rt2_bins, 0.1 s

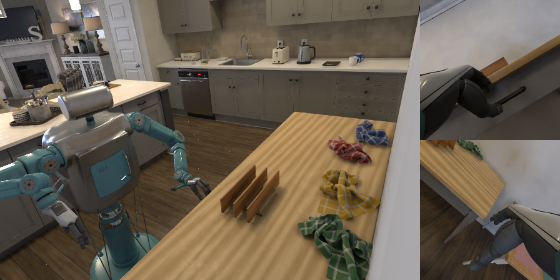R 441 -350 984, 0 0 -100, 100 0 0, 96, tips 15 -12 123, 21 106 124, 4 106 125. L 550 214 801, 80 -28 -53, -55 0 -83, 42, tips 15 -19 124, 21 -75 125, 4 -75 126. Base. Camera 1265 -598 1616, -56 71 -43, 81 58 -11

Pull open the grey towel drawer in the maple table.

0 128 128 128 128 128 128 0 128 128 128 128 128 128 128 128 128 128 128 127 128 128 128 144 128 128 128 128 128 128 128 128 128 128 128 128
